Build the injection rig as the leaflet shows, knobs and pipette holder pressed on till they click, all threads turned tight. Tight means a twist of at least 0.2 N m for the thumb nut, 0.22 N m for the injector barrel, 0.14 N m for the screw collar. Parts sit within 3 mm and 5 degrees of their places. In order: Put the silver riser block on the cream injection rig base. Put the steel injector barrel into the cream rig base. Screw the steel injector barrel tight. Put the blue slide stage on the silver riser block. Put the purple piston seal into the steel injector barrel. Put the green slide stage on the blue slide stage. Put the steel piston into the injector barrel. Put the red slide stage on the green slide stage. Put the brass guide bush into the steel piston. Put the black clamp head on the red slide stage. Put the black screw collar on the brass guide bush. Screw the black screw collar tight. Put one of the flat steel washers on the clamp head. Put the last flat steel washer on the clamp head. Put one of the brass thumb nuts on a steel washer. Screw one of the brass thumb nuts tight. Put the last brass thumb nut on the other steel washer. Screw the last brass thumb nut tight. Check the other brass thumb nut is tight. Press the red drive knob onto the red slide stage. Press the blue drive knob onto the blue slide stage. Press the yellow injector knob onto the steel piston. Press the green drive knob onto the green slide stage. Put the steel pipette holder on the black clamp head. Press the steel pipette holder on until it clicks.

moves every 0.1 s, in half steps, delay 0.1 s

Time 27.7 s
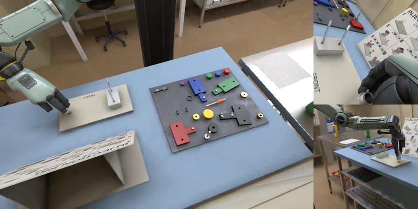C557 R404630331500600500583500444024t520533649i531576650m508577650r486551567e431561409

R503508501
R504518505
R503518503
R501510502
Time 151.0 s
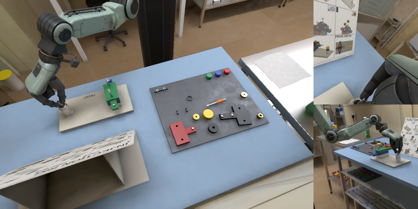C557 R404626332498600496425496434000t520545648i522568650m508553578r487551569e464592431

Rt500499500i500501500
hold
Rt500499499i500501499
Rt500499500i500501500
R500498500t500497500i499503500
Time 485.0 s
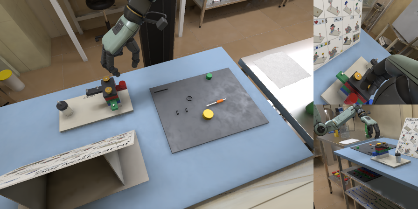C557 R474607352499600500411499455050t519522648i531590650m508591650r487549580e488578449

R602508464501490497500
R601512462499490498500
R599514463499490498500
R600518465501490497500
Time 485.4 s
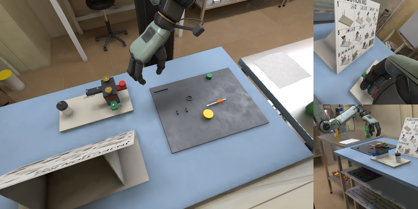C557 R497609344499600500414499448050t519522648i531590650m508591650r487549580e495575441

R600520465501490497500
R598522464499492498500
R596526464499492498500
R596530464499490498500
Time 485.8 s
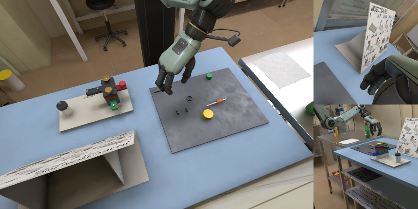C557 R519614336499600501418500443050t519522648i531590650m508591650r487549580e505570431

R594532465499490498500
R588536468499492498500
R577542472499492498500
R559544480497492499500
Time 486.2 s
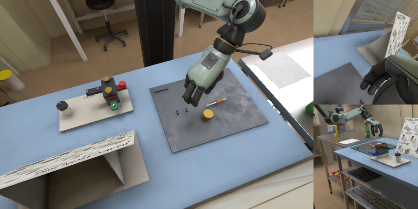C557 R540622329499600501422500437050t519522648i531590650m508591650r487549580e516562422

R538542486497494499500
R517526493
hold
hold
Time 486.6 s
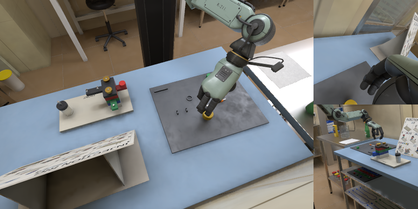C557 R547629326499600500424499435050t519522648i531590650m508591650r487549580e520559419

hold
R497524499499500498500
R497548499499498498500
R498554501
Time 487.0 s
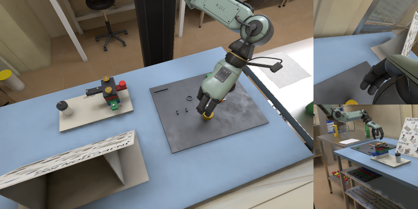C557 R547633326500600500424500435050t519522648i531590650m508591650r487549580e520559419

R500548500
R500540500
R500528500
R498514501
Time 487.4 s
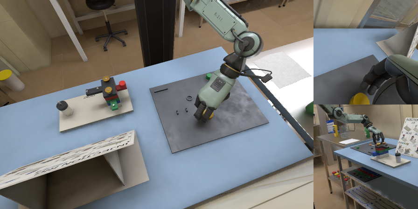C557 R547643326500600500425500434050t519522648i531590650m508591650r487549580e521556416

R498504501
hold
hold
Rt500504500i499496500m500496500
Rt500506500i499494500m500495500
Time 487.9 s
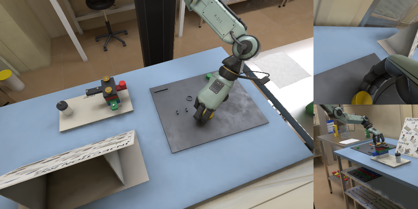C557 R547644326500600500425500434050t519522648i531590650m508591650r487549580e521556416

Ri500494500m500495500
Rt500504500i500494500m500495500
Rt500503500i500494500m500495500
Rt500503500i500494500m500495500
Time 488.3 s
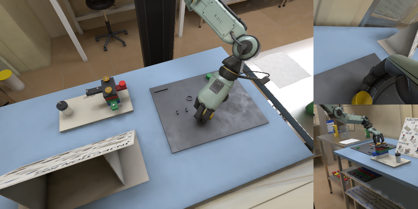C557 R547644326500600500425500434037t520528649i531583650m508584650r487549580e521556416

Rt500499500i500499500m500495500
Rm500495500
Rt500503499i500496499m500499499
Rt501509499i499494499m500499499r500500498
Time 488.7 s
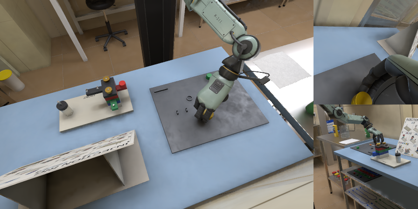C557 R547644326500600500425500434035t519526649i531581650m508579650r487549580e521556416

Rr500500496
Rm500498499
Rt501508499r500500496
Rm500497499r500500497
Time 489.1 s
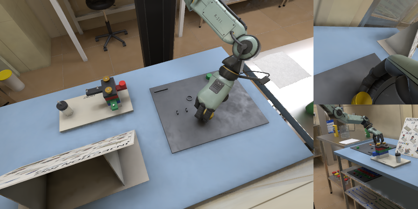C557 R547644326500600500425500434033t519528649i531580651m508580650r487549576e521556416

Rt501509498i500494498r500500497
Rr500501497
Rr500501497
R497488499r500501497
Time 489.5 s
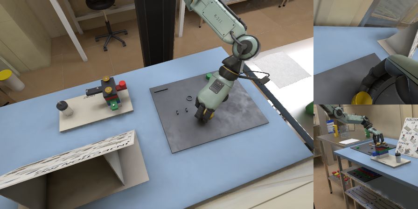C557 R547644326500600500425500434033t519528649i531580650m508580650r487550572e521556416

R496466500r500501497
R483450501t501509498r500501497
R464446502t501510498i499494499
R447448503t501511498i499493499m500496499r500501499
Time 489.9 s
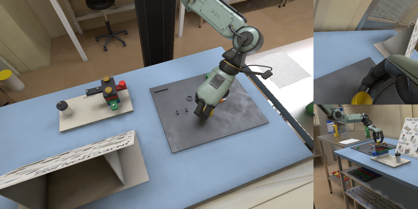C557 R543635326500600500425500434032t519528648i531580650m508580650r487551568e516561421

R429450501
R414452501
R406458504
R402462504
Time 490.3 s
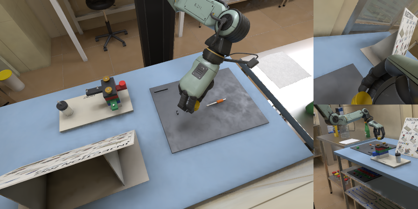C557 R525624327501600500425500434032t519529648i532580651m509580650r487551568e506568428

R399466503
R399468503
R399472503
R399474503
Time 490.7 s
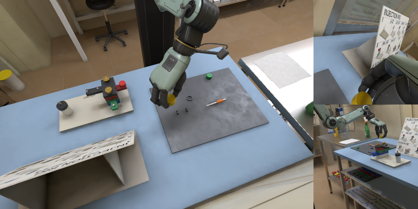C557 R502617327501600500425500434032t519529648i532580651m509580650r487551568e496572432

R399476503
R399476503
R398480506
R398482504
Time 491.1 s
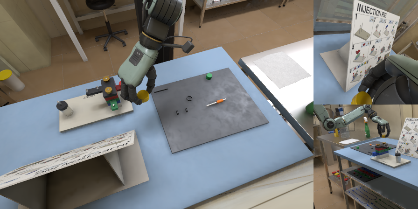C557 R479612328501600500425501434032t519529648i532580651m509580650r487551568e489574435

R398484504
R398484504
R398486504
R398490504
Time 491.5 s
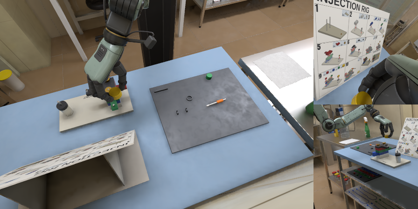C557 R456608329501600500425501434032t519529648i532580651m509580650r487551568e482574435

R398492504
R397494502
R397496502
R398502504t502510499i498493498
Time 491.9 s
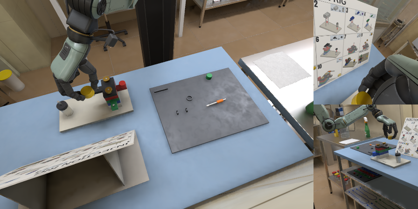C557 R433607330501600500425501434032t519529648i532580651m509580650r487551568e474572433

R398508504
R400512505
R413522504
R427530502
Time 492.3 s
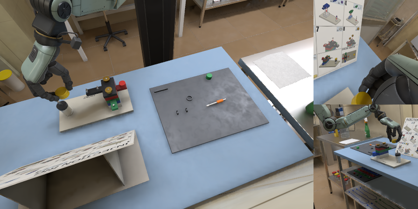C557 R411610330501600500425501434032t520528649i531580650m508580650r487551568e466570430

R453538502
R477536501499502503500
R492524501
hold
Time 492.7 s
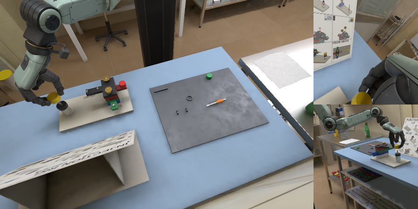C557 R404617331500600500424500435032t520528649i531580650m508580650r487551568e463569430

hold
hold
R500508500
R500514500
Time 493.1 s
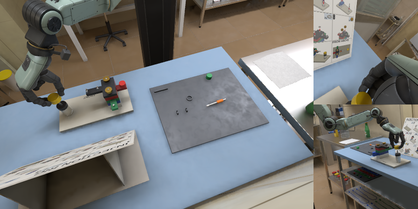C557 R404618331500600500424500435032t520528649i531580650m508580650r487551568e463569430

R501514502
R500510500
R500510500
R500510500
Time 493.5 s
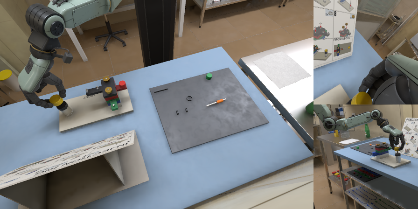C557 R404621331500600500424500435032t520528649i531580650m508580650r487551568e463569430

hold
hold
hold
R502510499t502521494i499488496m499493497r500500501
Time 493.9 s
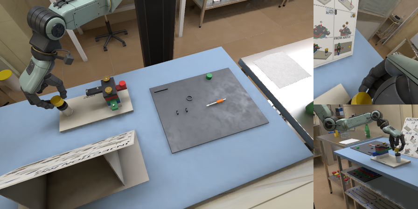C557 R404622331500600500424500435032t520528649i531580650m508580650r487551568e464569430

R502520499t504535488i498482494m499486494
R500522500t505541484i497478492m499483492
R501528502m499483493
R501528502r500500499
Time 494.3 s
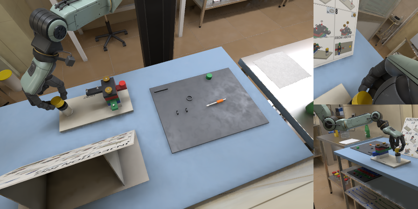C557 R404623331499600499424499435030t520530648i531579650m508579649r487551569e463569430

Rt504540485m500483493
hold
hold
R501514502
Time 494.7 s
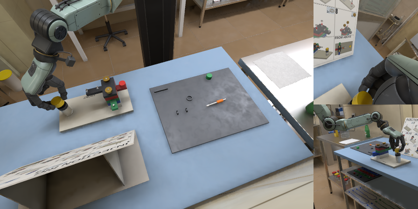C557 R404623331499600499424499435030t519530648i531579650m508579649r487551568e463569430

R501504502
R500496500
R501490502
R501490502
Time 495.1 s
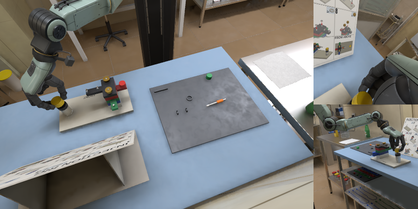C557 R404623331500600500424500435030t519530648i531579650m508579649r487551568e464570431

hold
R500492500
hold
Rt503531490i498484495m499486494
Rt501511498i499494499m500495499
Rt500499500i500501500m500501500
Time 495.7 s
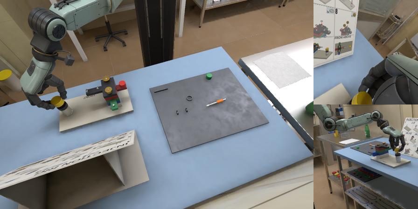C557 R404622331500600500424500435030t519530648i532579650m508579649r487551568e464570431

R500492500
Rm500501499
Rt500500499i500501500
Rt500498500i500503500m500503500
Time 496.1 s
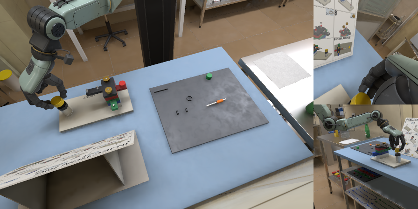C557 R404621331500600500424500435035t519527648i532581650m508581649r487551568e464569430

Rt500495500i499507500m500507500r500499503
Rm500507500r500498507
Rt501498500m500504500r500497508
Rr500498508
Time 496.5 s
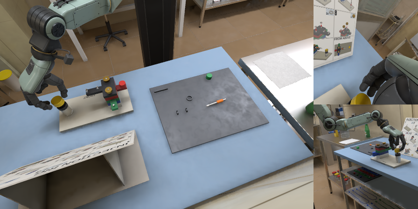C557 R404621331500600500424500435046t519523648i531587650m508588649r487550572e464569430

Rt500501501
R500498500r500500503
Rt500501500
Rr500500501
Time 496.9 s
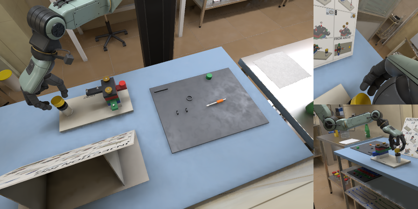C557 R404621331500600500424500435045t519523649i531588650m508588649r487548579e464569430

hold
hold
R501478502t500501500i500498500m500499501
R508456503t500505500i500495500m500496501
R534452510500498500500m500495500
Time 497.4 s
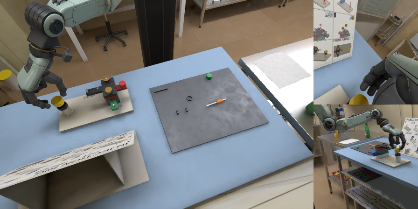C557 R405616331500600500424500435042t519525649i531586650m508587650r487548579e464570431

R564458519t500501500i500499500m500499500
R587470527502498499500t500506499i500496499m500497499r500500499
R597480529502496499500t500499500i500499500m500499500r500500501
R599488530502496499500t500504499i500497499m500497499r500500499
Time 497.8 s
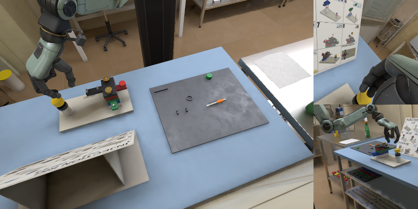C557 R422609336499600500426499433033t520530648i531582650m508583650r487548579e472574438

R599492530501496497500t500499500i500502500m500500501r500500501
R599494530
R601496529502496499500t500498501
R601498529502496499500
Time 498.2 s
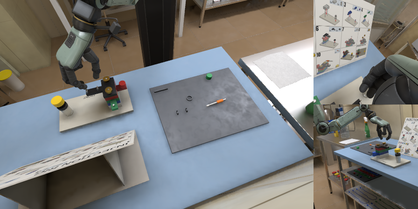C557 R444607343499600499428499431035t519530648i531583650m508583650r487548580e480577447

R601500529m500500499
R601502529501496497500
R601504529
R598504528502496499500
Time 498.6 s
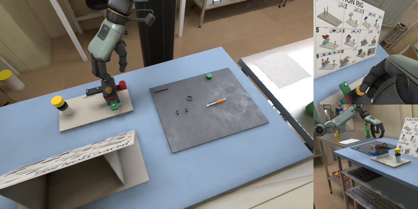C557 R467607350499600499429499430035t519529649i531583650m508583650r487548580e485579456

R599506530
R601506529501496497500
R601508529501496497500
R601510529
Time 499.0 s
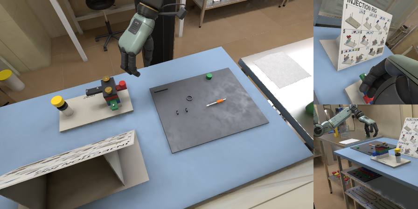C557 R489608356499600499431499428035t519529649i531583650m508583649r487548580e487579460

R601512529502496499500
R601512529
R601514529501496497500
R598516528503496497500
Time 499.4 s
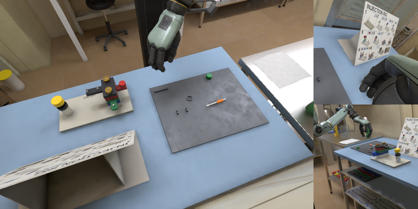C557 R511610363499600499432499426035t519529649i531583650m508583650r487548580e490579461

R598516528503496497500
R598520528501496497500
R599524530502496499500
R598526528
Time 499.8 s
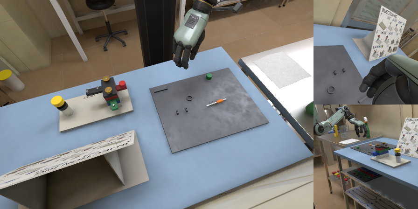C557 R533614369499600500434499425035t519529649i531583650m508583650r487548580e495579458

R596532527502496499500
R586538525
R575542523501496497500
R554546516
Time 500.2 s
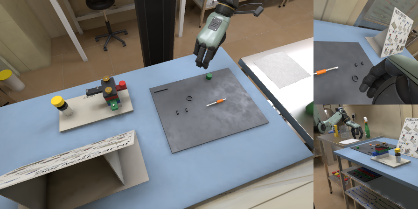C557 R552622375499600500436499423035t519529649i531583650m508583650r487548580e503577455

R532546510
R515528505
R503510501
hold
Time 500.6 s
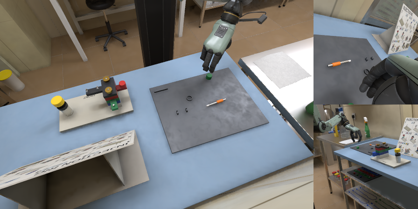C557 R557629376500600500437500423035t519529649i531583650m508583649r487548580e505577455

hold
R497524499500498500500
R497548499
R498552501
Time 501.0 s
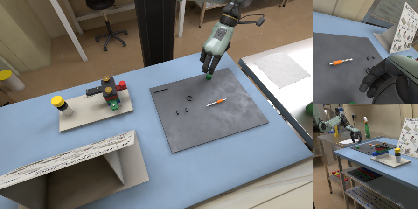C557 R556634376500600500437500422035t519529649i531583650m508583649r487548580e504577455

R500546500
R500538500
R500528500
R498516501
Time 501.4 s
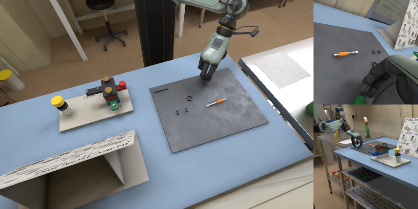C557 R556643376500600500437500422035t519529649i531583650m508583649r487548580e504577455

hold
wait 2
Rt500504500i500498500m500497500
Rt500506500i500496500m500496500
Rm500496500
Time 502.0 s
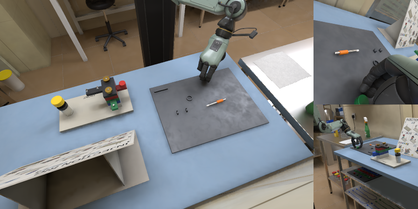C557 R556644376500600500437500422032t520531649i531582650m508582650r487548580e504577455

Rt500505500i500496500m500496500
Rt500504500i500496500m500496500
Rt500504500i500496500m500496500
Rt500504500i500496500m500496500
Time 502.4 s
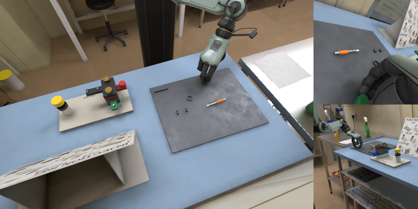C557 R556644376500600500437500422021t520536649i531577650m508577650r487548580e504577455

Rt500499500i500501500m500495500
Rt500503499i500499500m500499500r500500499
Rt501508498i499498499m500499499r500501497
Rt501509497r500500496
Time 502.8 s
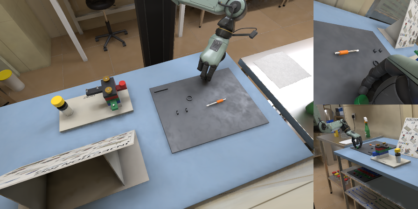C557 R556644376500600500437500422019t520537649i531577650m509575650r487548579e504577455

Rt500506498r500500496
Rt500506498i500497499m499497498r500500497
Rt500505499i500496499r500500497
Rm500497499r500500497
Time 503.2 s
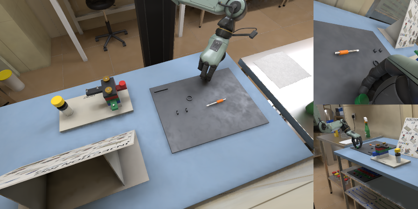C557 R556644376500600500437500422018t520538648i531577650m508575649r487549574e504577455

Rr500501497
Rt500506499r500501497
R499488498
R494468496r500501497
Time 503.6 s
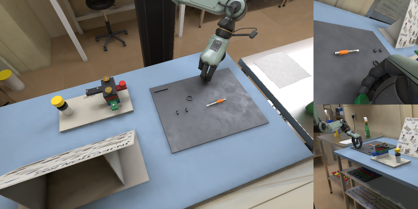C557 R556643376500600500437500422018t520538649i531577650m508575649r487550571e504577455

R476456490
R452454479r500501498
R432456468t500508498r500501499
R419460462i499496499m499496498
